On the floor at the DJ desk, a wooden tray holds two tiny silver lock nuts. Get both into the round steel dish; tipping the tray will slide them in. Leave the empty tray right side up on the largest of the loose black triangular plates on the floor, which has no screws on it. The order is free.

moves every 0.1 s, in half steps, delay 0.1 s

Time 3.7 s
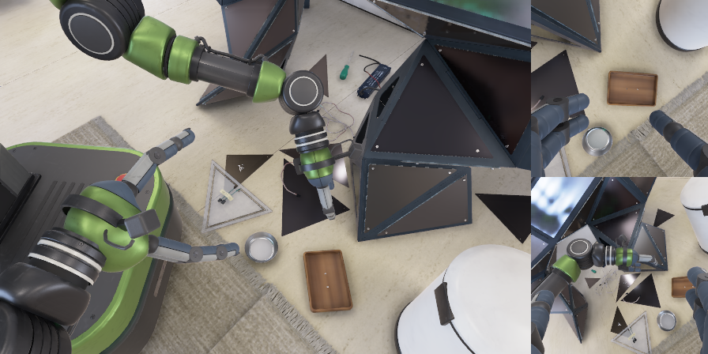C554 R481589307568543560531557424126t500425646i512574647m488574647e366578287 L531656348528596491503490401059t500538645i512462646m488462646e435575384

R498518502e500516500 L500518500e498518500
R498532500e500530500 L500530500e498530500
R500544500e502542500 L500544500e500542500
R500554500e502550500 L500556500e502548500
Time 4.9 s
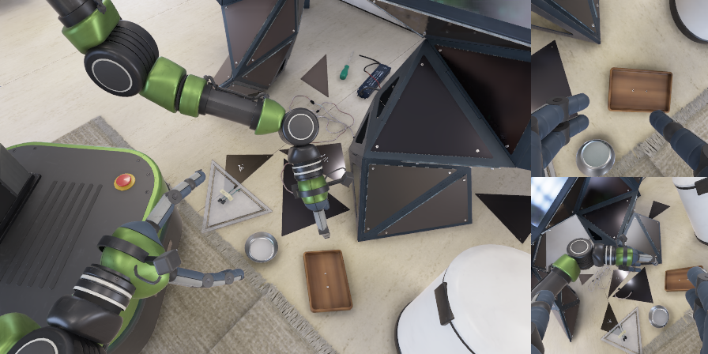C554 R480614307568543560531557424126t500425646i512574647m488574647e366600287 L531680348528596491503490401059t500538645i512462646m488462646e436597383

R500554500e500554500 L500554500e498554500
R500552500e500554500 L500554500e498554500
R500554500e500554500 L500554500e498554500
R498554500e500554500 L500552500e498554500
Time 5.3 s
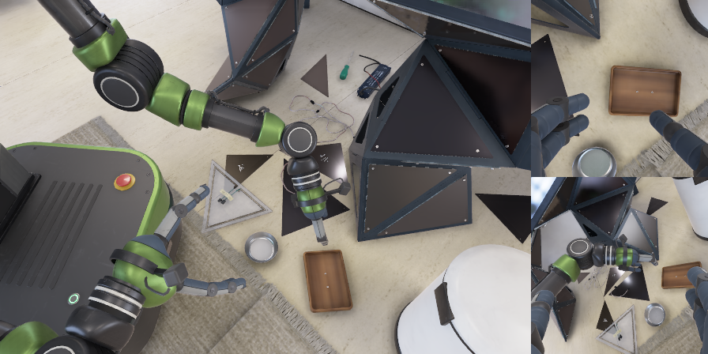C554 R481623307568543560531557424126t500425646i512574647m488574647e366609287 L531689348528596491503490401059t500538645i512462646m488462646e436606383

R498556500e500554500 L500556500e498554500
R498556500e500554500 L500556500e498554500
R500554500e500554500 L500556500e498554500
R500554500e500554500 L500552500e498554500
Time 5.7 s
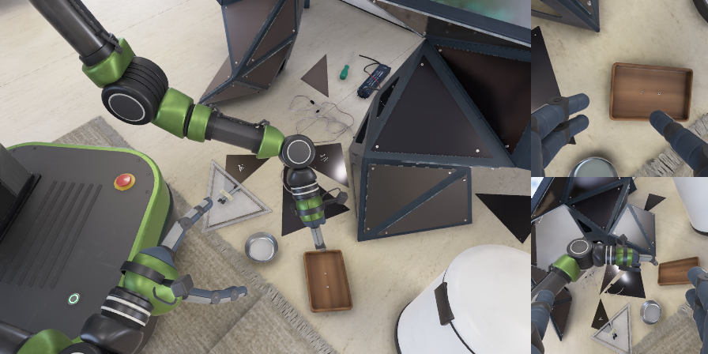C554 R480631307568543560531557424126t500425646i512574647m488574647e366618287 L531697348528596491503490401059t500538645i512462646m488462646e436615383

R500554500e500554500 L500554500e498554500
R500550500e500554500 L500550500e496554500
R500542500e500554500 L500542500e494556501
R500528500e500540500 L500528500e492544501
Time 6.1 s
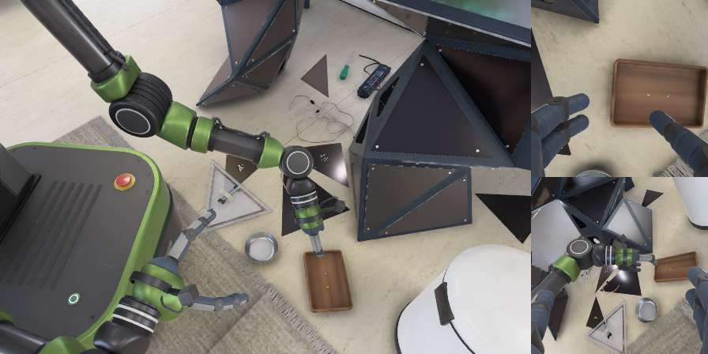C554 R481640307568543560531557424126t500425646i512574647m488574647e366627287 L531706348528596491503490401059t500538645i512462646m488462646e436624383

R498516500 L500516500
hold
hold
R500504500
hold
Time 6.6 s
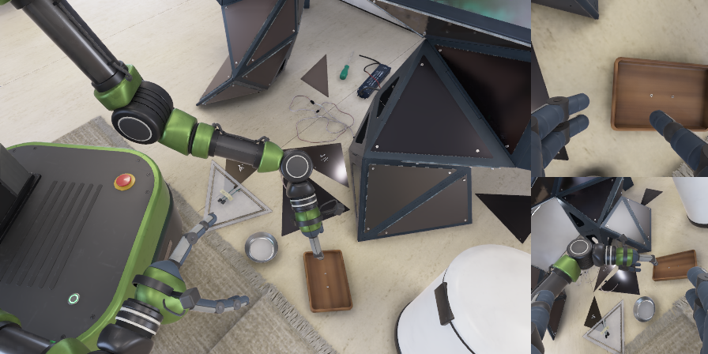C554 R480641307568543560531557424126t500425646i512574647m488574647e366630287 L531707348528596491503490401059t500538645i512462646m488462646e435627384

hold
L498510500t500495500i500505500m500505500
L498518500t500488500i500512500m500512500
L496528500500502500500t500488500i500512500m500512500
L496532500t500488500i500512500m500512500
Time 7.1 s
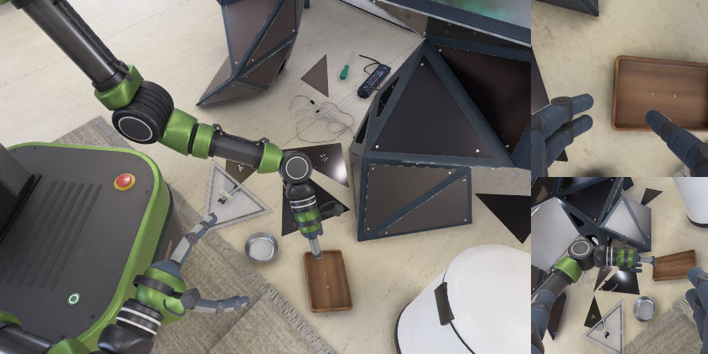C554 R481641307568543560531557424126t500425646i512574647m488574647e366630287 L531710348528596491502490401038t500528645i512472647m488472647e436627383

L496540500t500497500i500503500m500503500
L496544500t500486496i500511497m500511497
L498544500t500498500i500502500m500502500
L500540498t500488496i500510497m500510497
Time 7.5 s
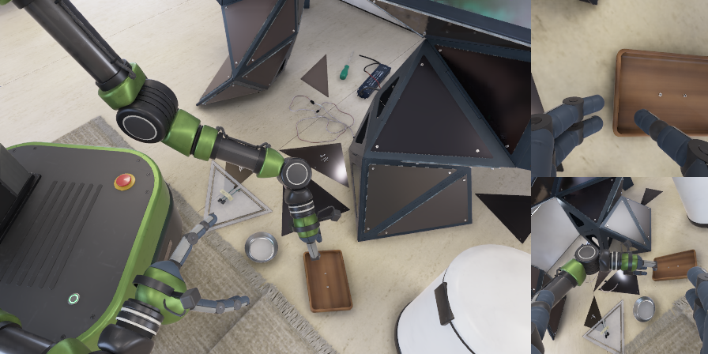C554 R481641307568543560531557424126t500425646i512574647m488574647e366630287 L530716348528596491502490401021t500519643i512480645m488480645e439625383

L502534500t500502502i500500501m500500501
L500530500t500496499i500504499m500504499
L500522500t500488495i500510497m500510497
L500516500t500501501i500499501m500499501
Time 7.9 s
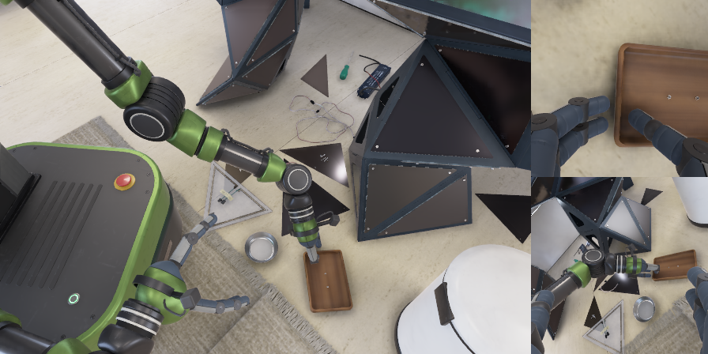C554 R481641307568543560531557424126t500425646i512574647m488574647e366630287 L530721348528596491502490401012t500514643i512485645m488485645e443623382

Lt500491497i500507498m500507498
L502506500t500483492i500514495m500514495
L500504500t500478488i500518492m500518492
Lt500486493i500513495m500513495
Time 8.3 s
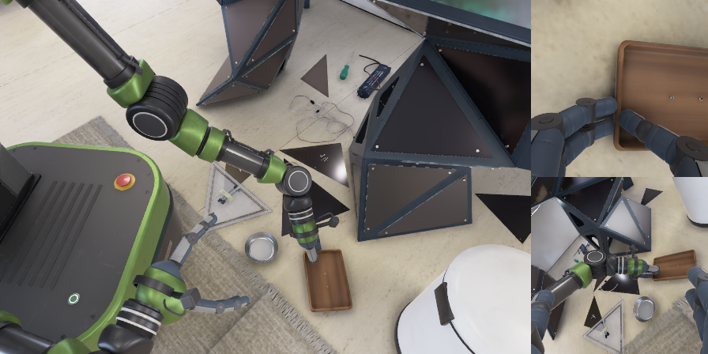C554 R480641307568543560531557424126t500425646i512574647m488574647e366630287 L530722348528596491502490401000t500507641i512490643m488490643e445623382

Lt500492497i500508498m500508498
Lt500498500i500503500m500503500
Lt500503502i500498501m500498501
Li500499501m500499501
Lt500491496i500507497m500507497
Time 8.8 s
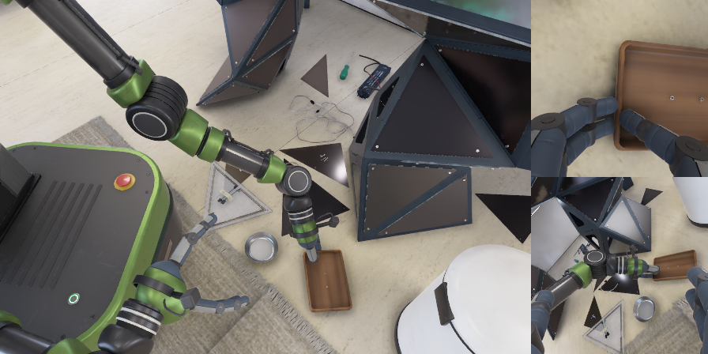C554 R480641307568543560531557424126t500425646i512574647m488574647e366630287 L530722348528596491502490401004t500510643i512489645m488489645e444623382

Lt500479488i500516492m500516492
Lt500476485i500520490m500520490
L502500500t500477485i500520490m500520490
L502494500t500478487
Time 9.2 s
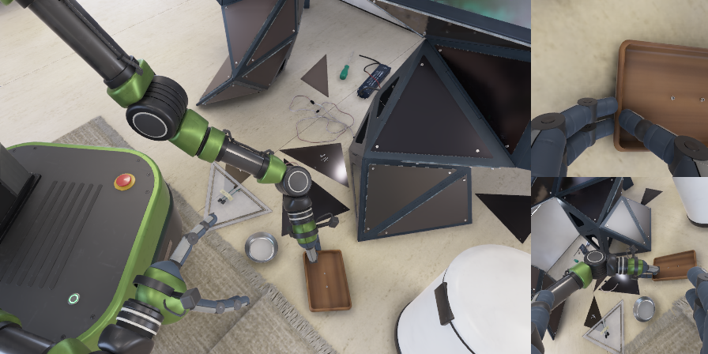C554 R481641307568543560531557424126t500425646i512574647m488574647e366630287 L530722348528596491502490401000t500507641i512491644m488490644e444623382

L496484502500498500500
L475466512503492508500
L448448525506484516500
L421434534510478523500
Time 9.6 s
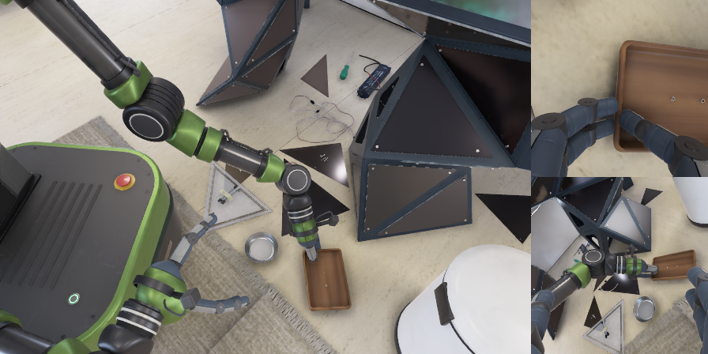C554 R481641307568543560531557424126t500425646i512574647m488574647e366630287 L528719349526596493505491401000t500507641i512491644m488491644e437626383

L405428539511472527500
L399428540513470529500
L395432540513470529500
L395436536513470531500
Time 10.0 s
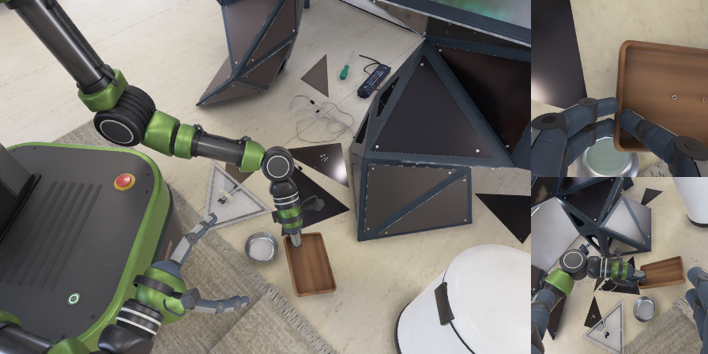C554 R480641307568543560531557424126t500425646i512574647m488574647e366630287 L510706356509600503523501403000t500507641i512491644m488491644e418632386

L395440532513470533500
L398444528511468533500
L402448526509468535500
L410454521505470536500
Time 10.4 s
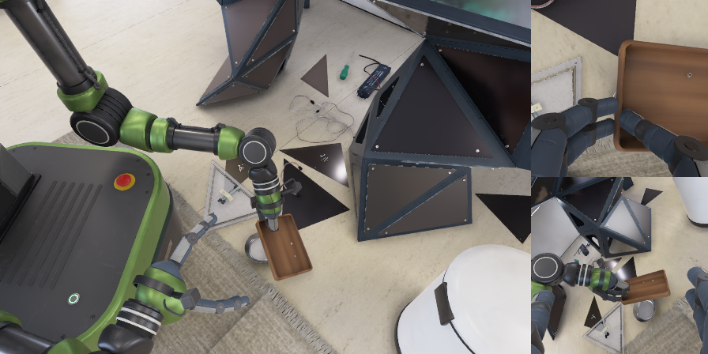C554 R480641307568543560531557424126t500425646i512574647m488574647e366630287 L494697362492599510537512408000t500507641i512491644m488491644e407633388

L417460518504470538500
L427468515502470538500
L437472512501472536500
L454480506501478530500
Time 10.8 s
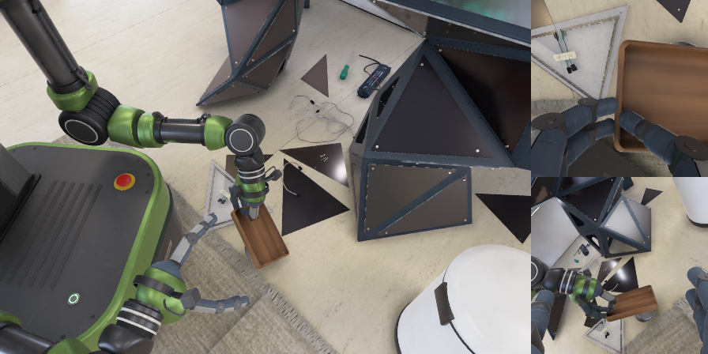C554 R481641307568543560531557424126t500425646i512574647m488574647e366630287 L480690365469595508549523416000t500507641i512491644m488491644e403633389

L468486505500484520500
L484494502499492512500
hold
hold
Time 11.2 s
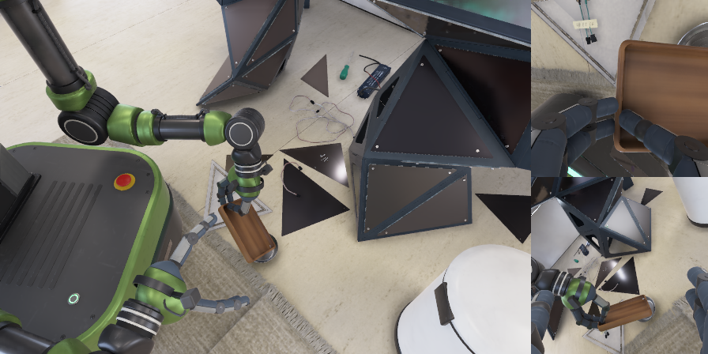C554 R481641307568543560531557424126t500425646i512574647m488574647e366630287 L474687366458590505553530421000t500507641i512491644m488491644e404633389

hold
hold
hold
hold
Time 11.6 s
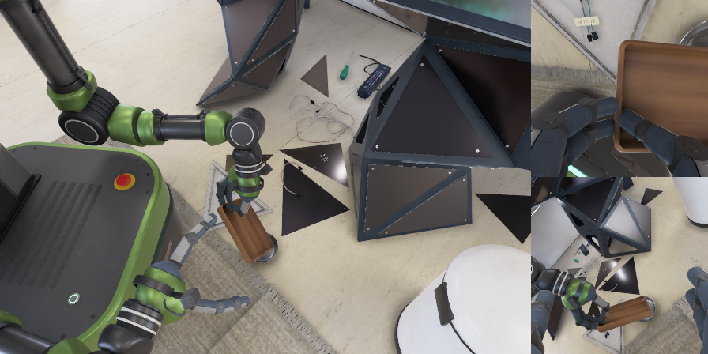C554 R480641307568543560531557424126t500425646i512574647m488574647e366630287 L474687366457590506553530420000t500507641i512491644m488491644e404633389

L500502500
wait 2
L498500500499496506500
L494498501499490514500
L492494499497480530500
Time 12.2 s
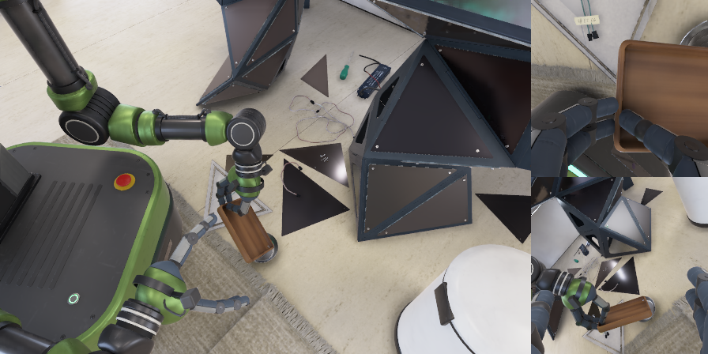C554 R480641307568543560531557424126t500425646i512574647m488574647e366630287 L474687366454589504553531421000t500507641i512491644m488491644e405633389

L490490497496472545500
L498488496491466553500
L510488495487462557500
L524490498484462558500
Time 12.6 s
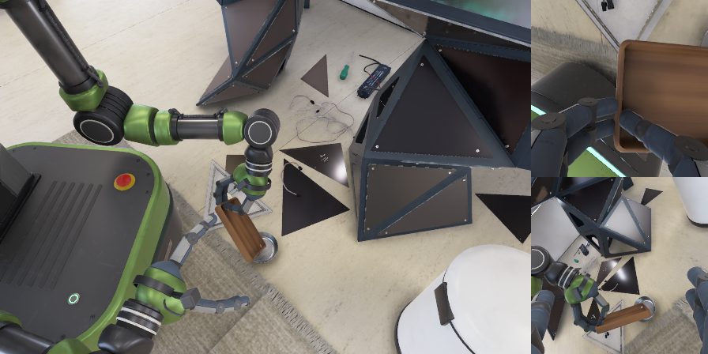C554 R481641307568543560531557424126t500425646i512574647m488574647e366630287 L473685364429569488556546431000t500507641i512491644m488491644e415632388

L534492499479462556500
L537496504475462553500
L535502511471460549500
L528510515468460543500
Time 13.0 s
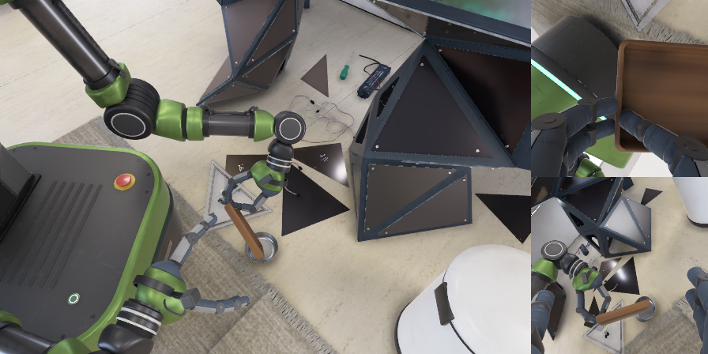C554 R481641307568543560531557424126t500425646i512574647m488574647e366630287 L478684364417544466555554436000t500507641i512491644m488491644e431628391

L520514518467458537500
L512516517467458531500
L504516516468458525500
L497516514470460521500
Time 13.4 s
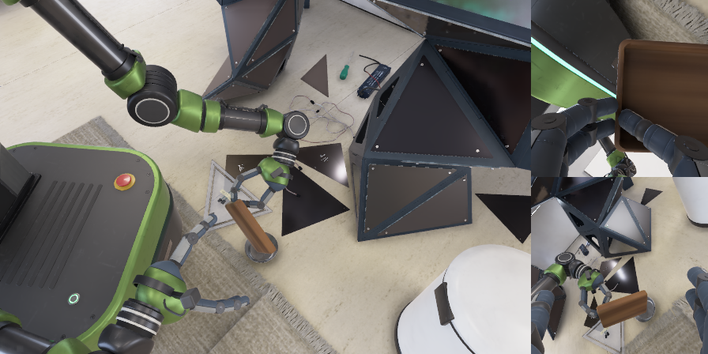C554 R480641307568543560531557424126t500425646i512574647m488574647e366630287 L481685366422518440559554440000t500507641i512490644m488491644e440625396

L493514513473460517500
L493514511475460514500
L491514509477462512500
L491514507477464512500
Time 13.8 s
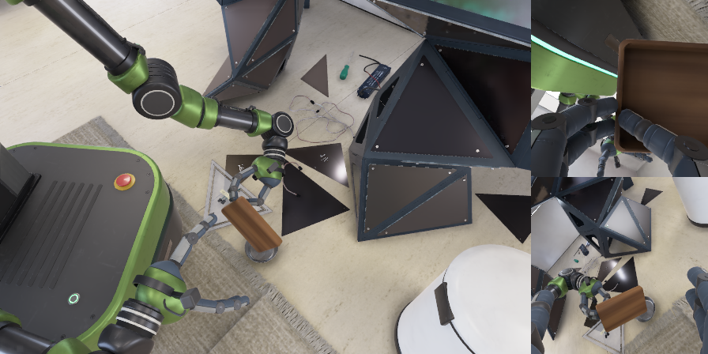C554 R480641307568543560531557424126t500425646i512574647m488574647e366630287 L480687368437501422567551446000t500507641i512490644m488491644e439625401

L488514505479464512500
L488512505481466510500
L488512503481466510500
L488510503481468510500i500521489
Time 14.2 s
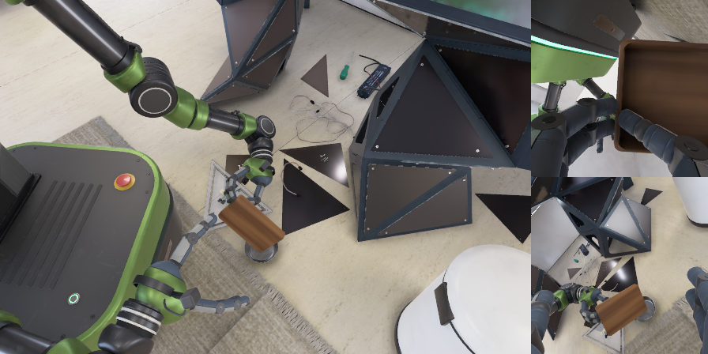C554 R480641307568543560531557424126t500425646i512574647m488574647e366630287 L478688369455487412574550455000t500507641i512490644m488491644e435626403

L488510503481468510500
L488510503481468510500
L488510501481468510500
L488510499481468510500
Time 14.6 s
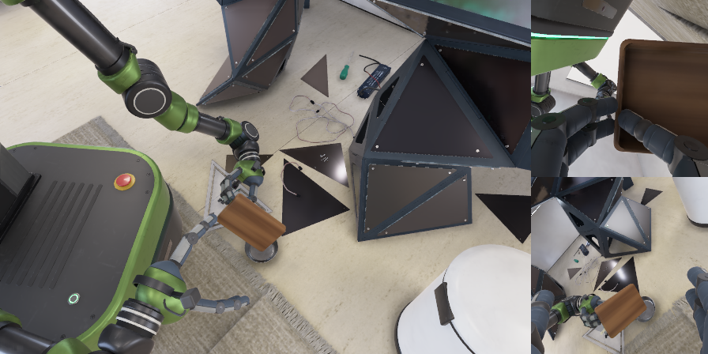C554 R481641307568543560531557424126t500425646i512574647m488574647e366630287 L477689369473475407578550464000t500507641i512490644m488491644e431628404

L488510499481468510500
L488510499481468508500
L488510499481468508500
L490508499485474508500
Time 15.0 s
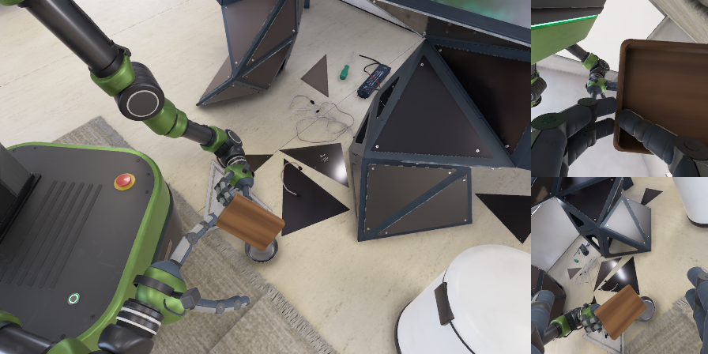C554 R481641307568543560531557424126t500425646i512574647m488574647e366630287 L475690369493464407581551473000t500507641i512490644m488491644e426629403

L494508499488482505500
L496506500494490503500
hold
L500504500
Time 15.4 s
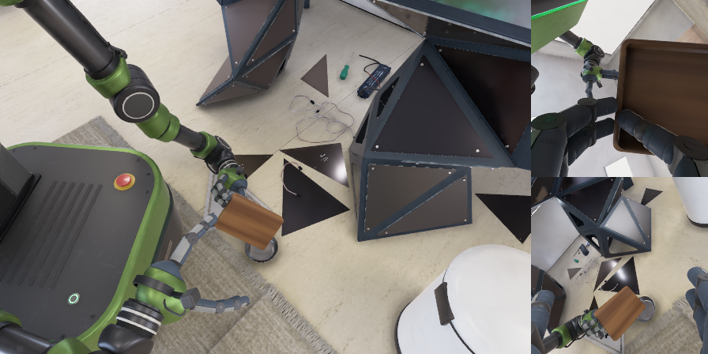C554 R481641307568543560531557424126t500425646i512574647m488574647e366630287 L474691369501459409582553478000t500506641i512490644m488491644e424630402

hold
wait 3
L502506500
Lt500479488m500520489
hold
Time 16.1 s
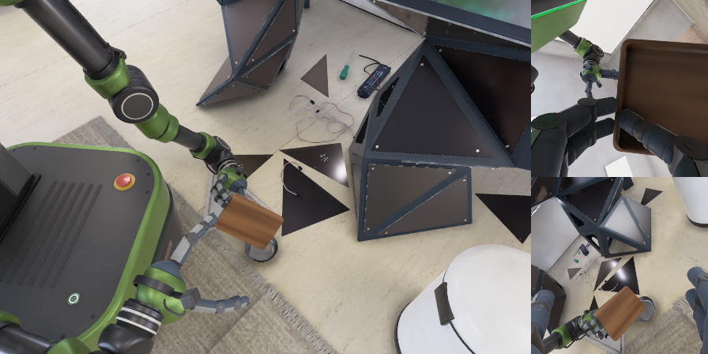C554 R481641307568543560531557424126t500425646i512574647m488574647e366630287 L474691368501459409582553478000t500507641i512490644m488491644e424629402

hold
L500504502
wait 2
L502502502503502494500
L504500504507504489500
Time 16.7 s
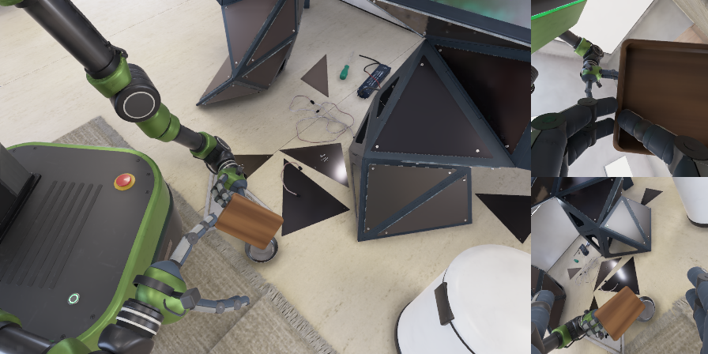C554 R481641307568543560531557424126t500425646i512574647m488574647e366630287 L474691369501460409582552478000t500507641i512490644m488491644e424629403

L509494509516510476500
L511488513523514466500
L516484519530518455500
L518484520533520451500
